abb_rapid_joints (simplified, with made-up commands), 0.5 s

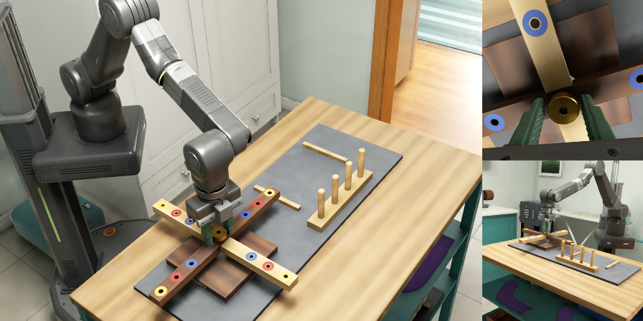R joints 51 54 58 0 68 4, 407 -538 99, 0 0 -100, 83 56 0, 42. Torso joints 482. Camera 485 -1423 1013, -1 78 -63, 100 -4 -8
MoveAbsJ [51.3,54.1,57.8,0.1,67.9,4.2], v10, fine, tool0;
g_MoveTo 42.0;
Set_torso [482.3];

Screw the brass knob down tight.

MoveAbsJ [51.3,54.2,57.8,0.1,68.0,4.2], v10, fine, tool0;
g_MoveTo 2.0;
